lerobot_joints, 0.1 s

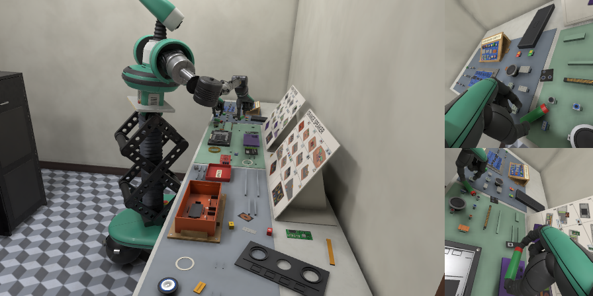R joints 20 76 -26 131 69 -54 7, 405 -209 929, 0 0 -100, 77 64 0, 40, tips 15 10 124, 15 85 125, 6 45 63, -10 43 56, -22 42 51. L joints 48 41 -73 125 15 -98 89, 410 97 850, 1 1 -100, -95 -31 -1, 15, tips 15 -25 124, 15 -67 125, 6 -44 75, -10 -40 66, -22 -39 60. Torso joints 278. Base. Camera -355 -1534 1347, 41 83 -37, 90 -42 5
{"right_j1.pos": 20.4, "right_j2.pos": 75.9, "right_j3.pos": -25.8, "right_j4.pos": 130.5, "right_j5.pos": 69.2, "right_j6.pos": -54.5, "right_j7.pos": 7.0, "right_grip.pos": 42, "right_thumb_x.pos": 14.6, "right_thumb_y.pos": 9.6, "right_thumb_z.pos": 124.1, "right_index_x.pos": 14.8, "right_index_y.pos": 84.5, "right_index_z.pos": 125.1, "right_middle_x.pos": 6.2, "right_middle_y.pos": 45.0, "right_middle_z.pos": 62.8, "right_ring_x.pos": -9.8, "right_ring_y.pos": 43.0, "right_ring_z.pos": 55.9, "right_little_x.pos": -21.7, "right_little_y.pos": 41.8, "right_little_z.pos": 50.6, "left_j1.pos": 47.9, "left_j2.pos": 40.7, "left_j3.pos": -72.9, "left_j4.pos": 124.6, "left_j5.pos": 14.7, "left_j6.pos": -97.8, "left_j7.pos": 89.3, "left_grip.pos": 16, "left_thumb_x.pos": 15.0, "left_thumb_y.pos": -25.5, "left_thumb_z.pos": 123.9, "left_index_x.pos": 15.1, "left_index_y.pos": -67.2, "left_index_z.pos": 125.0, "left_middle_x.pos": 6.2, "left_middle_y.pos": -43.5, "left_middle_z.pos": 74.8, "left_ring_x.pos": -9.7, "left_ring_y.pos": -40.0, "left_ring_z.pos": 66.2, "left_little_x.pos": -21.6, "left_little_y.pos": -38.8, "left_little_z.pos": 59.9, "t1.pos": 278.2, "forward.pos": 0.0, "left.pos": 0.0, "turn_left.pos": 0.0}

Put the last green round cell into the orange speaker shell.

{"right_j1.pos": 20.3, "right_j2.pos": 75.9, "right_j3.pos": -25.8, "right_j4.pos": 130.5, "right_j5.pos": 69.1, "right_j6.pos": -54.4, "right_j7.pos": 7.0, "right_grip.pos": 26, "right_thumb_x.pos": 14.7, "right_thumb_y.pos": 17.6, "right_thumb_z.pos": 123.6, "right_index_x.pos": 15.0, "right_index_y.pos": 76.1, "right_index_z.pos": 125.6, "right_middle_x.pos": 6.2, "right_middle_y.pos": 45.0, "right_middle_z.pos": 62.7, "right_ring_x.pos": -9.9, "right_ring_y.pos": 43.2, "right_ring_z.pos": 55.9, "right_little_x.pos": -21.3, "right_little_y.pos": 41.8, "right_little_z.pos": 50.5, "left_j1.pos": 46.8, "left_j2.pos": 40.4, "left_j3.pos": -75.5, "left_j4.pos": 121.7, "left_j5.pos": 12.3, "left_j6.pos": -94.5, "left_j7.pos": 90.9, "left_grip.pos": 16, "left_thumb_x.pos": 14.8, "left_thumb_y.pos": -25.3, "left_thumb_z.pos": 123.9, "left_index_x.pos": 14.3, "left_index_y.pos": -68.0, "left_index_z.pos": 125.1, "left_middle_x.pos": 6.1, "left_middle_y.pos": -43.5, "left_middle_z.pos": 75.0, "left_ring_x.pos": -9.7, "left_ring_y.pos": -40.0, "left_ring_z.pos": 65.8, "left_little_x.pos": -20.9, "left_little_y.pos": -39.7, "left_little_z.pos": 59.5, "t1.pos": 278.9, "forward.pos": 0.0, "left.pos": 0.0, "turn_left.pos": 0.0}
